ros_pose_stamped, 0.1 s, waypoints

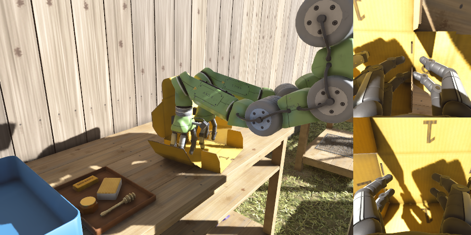R 486 -33 37, 0 0 -100, -1 100 0, 82, tips 18 -49 147, 18 49 146, -18 49 147, -18 -50 146. L 493 119 42, 0 0 -100, -1 100 0, 29, tips 19 23 147, 18 -23 146, -18 -7 143, -18 7 143. Base. Camera 30 887 480, 51 -80 -32, -84 -54 0
right_pose: {position: {x: 0.4864, y: -0.0326, z: 0.0373}, orientation: {x: -0.005, y: 1.000, z: 0.001, w: 0.000}}
right_gripper: {position: 0.0820}
right_thumb: {thumb_x: 0.0185, thumb_y: -0.0486, thumb_z: 0.1465}
right_index: {index_x: 0.0184, index_y: 0.0494, index_z: 0.1465}
right_middle: {middle_x: -0.0184, middle_y: 0.0494, middle_z: 0.1466}
right_ring: {ring_x: -0.0184, ring_y: -0.0495, ring_z: 0.1465}
left_pose: {position: {x: 0.4931, y: 0.1188, z: 0.0425}, orientation: {x: -0.004, y: 1.000, z: -0.001, w: 0.000}}
left_gripper: {position: 0.0293}
left_thumb: {thumb_x: 0.0185, thumb_y: 0.0228, thumb_z: 0.1466}
left_index: {index_x: 0.0184, index_y: -0.0225, index_z: 0.1461}
left_middle: {middle_x: -0.0184, middle_y: -0.0067, middle_z: 0.1432}
left_ring: {ring_x: -0.0184, ring_y: 0.0072, ring_z: 0.1430}
base: {forward: 0.0000, left: 0.0000, turn_left: 0.000}

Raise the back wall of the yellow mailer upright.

right_pose: {position: {x: 0.4624, y: -0.0519, z: 0.0889}, orientation: {x: -0.006, y: 0.998, z: 0.003, w: 0.057}}
right_gripper: {position: 0.0642}
right_thumb: {thumb_x: 0.0184, thumb_y: -0.0433, thumb_z: 0.1465}
right_index: {index_x: 0.0184, index_y: 0.0347, index_z: 0.1465}
right_middle: {middle_x: -0.0184, middle_y: 0.0345, middle_z: 0.1465}
right_ring: {ring_x: -0.0184, ring_y: -0.0345, ring_z: 0.1465}
left_pose: {position: {x: 0.4906, y: 0.1186, z: 0.0383}, orientation: {x: -0.004, y: 1.000, z: -0.002, w: -0.002}}
left_gripper: {position: 0.0298}
left_thumb: {thumb_x: 0.0185, thumb_y: 0.0227, thumb_z: 0.1467}
left_index: {index_x: 0.0184, index_y: -0.0223, index_z: 0.1462}
left_middle: {middle_x: -0.0184, middle_y: 0.0041, middle_z: 0.1378}
left_ring: {ring_x: -0.0184, ring_y: -0.0039, ring_z: 0.1379}
base: {forward: 0.0005, left: 0.0005, turn_left: -0.001}
